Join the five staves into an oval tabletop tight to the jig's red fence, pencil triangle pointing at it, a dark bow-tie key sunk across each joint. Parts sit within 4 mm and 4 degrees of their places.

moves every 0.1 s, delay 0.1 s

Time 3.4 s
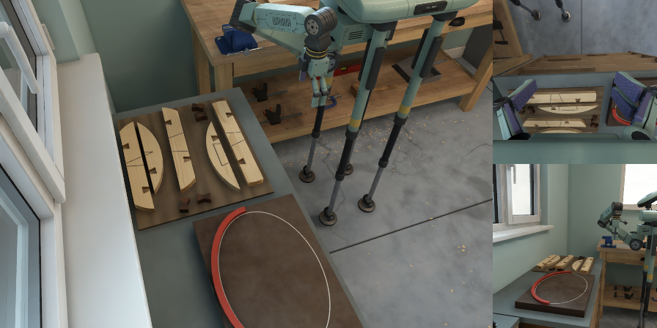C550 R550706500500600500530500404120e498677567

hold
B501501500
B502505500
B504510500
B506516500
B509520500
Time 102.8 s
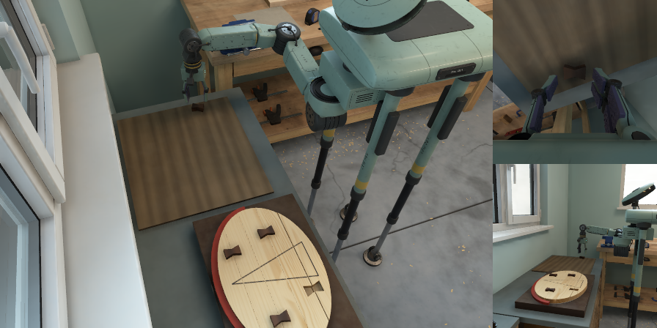C550 R450756554500600500400500507060e536707580

hold
hold
hold
R500507500
R500515500
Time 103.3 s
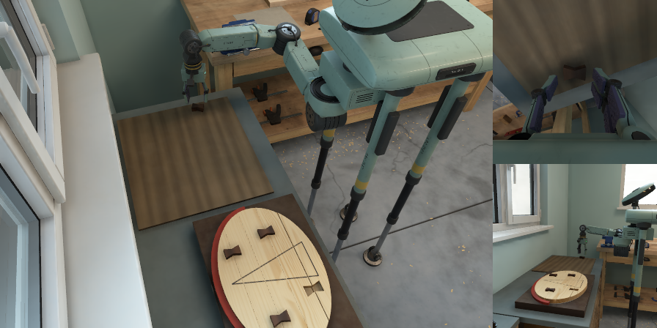C550 R450756554500600500400500507060e536707580

R500519501
R500518501
R500510500
R500503500
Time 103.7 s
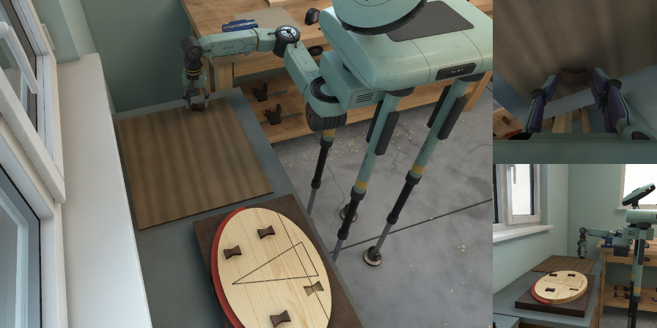C550 R450764554500600500400500507060e537711581

hold
R500500500500500500475
hold
hold
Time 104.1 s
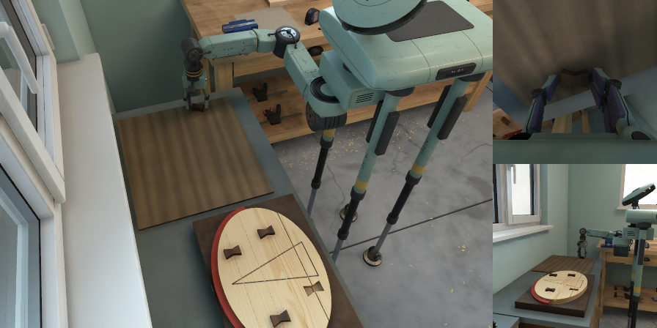C550 R450764554500600500400500507058e537711581

hold
hold
hold
hold
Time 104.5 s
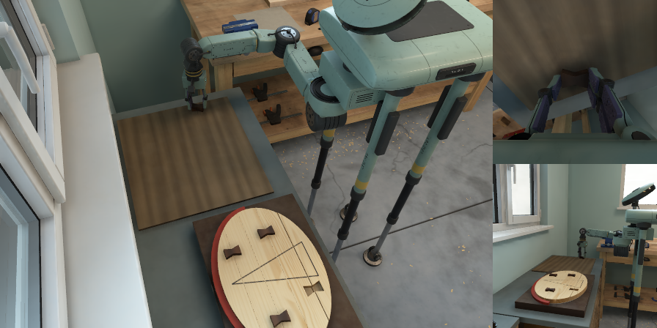C550 R450764554500600500400500507045e537711581

hold
hold
hold
R500493500
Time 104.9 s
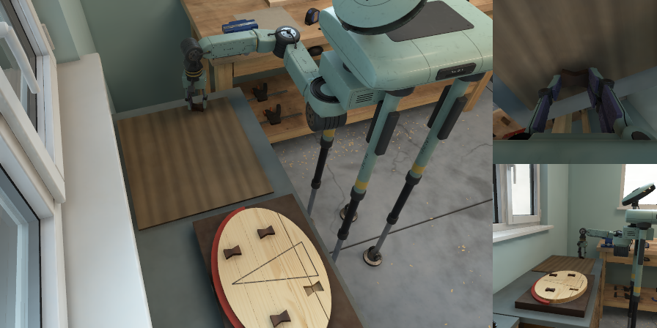C550 R450764554500600500400500507045e537711581

R500483500
R500467500
R501456498
R507455485500499499500
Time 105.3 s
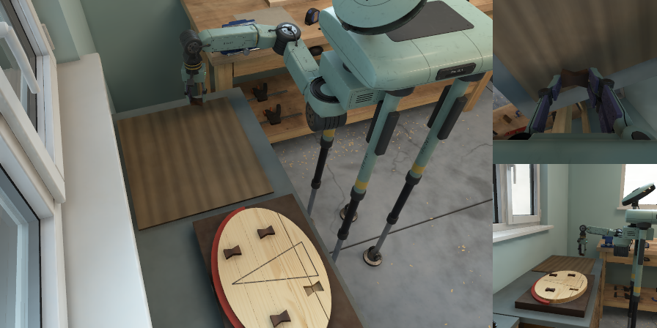C550 R450754554500600500400500507045e536707580

R514461471500498499500
R520477458500497500500
R525492450499497500500
R526500447499497499500
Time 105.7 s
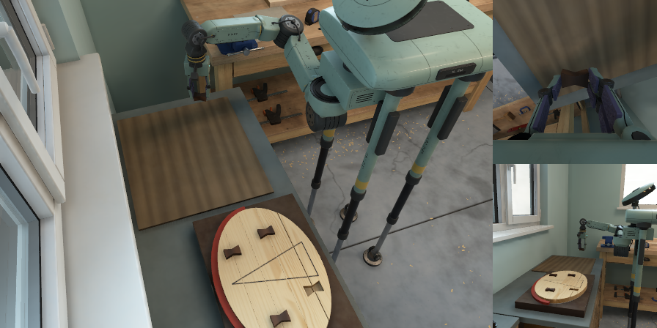C550 R457740540499600501400499504045e537698578

R527501445499497499500
R526501445499497499500
R527501445499497499500
R527501444499497499500
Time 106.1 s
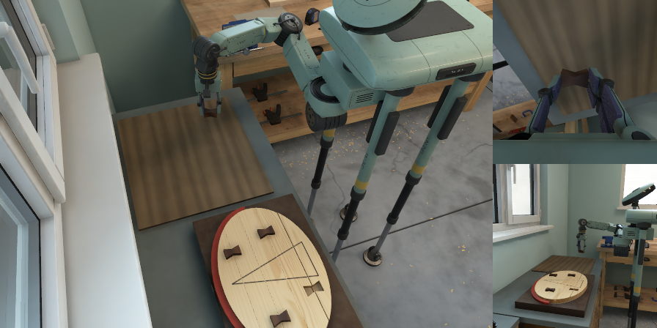C550 R469740517500600501400500499045e536696577

R526501446499497499500
R526501446499496499500
R527500444499496500500
R527500444499497500500e465498479
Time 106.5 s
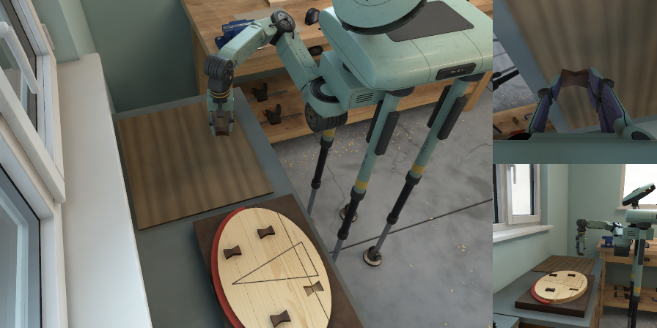C550 R480741493500600501400500494045e528691571

R527501446499497499500e460503475
R527501446499496499500e456506469
R527500445500496500500e458499462
R526500446500497500500e457501456
